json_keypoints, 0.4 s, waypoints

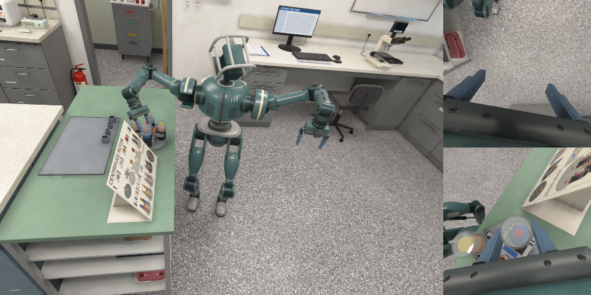R 261 -403 152, 35 51 -79, 83 -56 0, 51. L 335 473 285, 0 0 -100, 0 100 0, 110. Base. Camera 1343 24 1034, -76 1 -65, -10 99 13
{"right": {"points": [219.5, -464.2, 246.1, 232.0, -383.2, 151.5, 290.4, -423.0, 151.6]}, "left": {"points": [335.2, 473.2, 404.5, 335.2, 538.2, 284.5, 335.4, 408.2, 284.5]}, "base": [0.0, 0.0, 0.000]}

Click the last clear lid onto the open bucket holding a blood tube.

{"right": {"points": [218.7, -464.5, 221.8, 235.1, -386.4, 127.2, 285.5, -420.7, 127.2]}, "base": [0.1, 0.0, 0.000]}
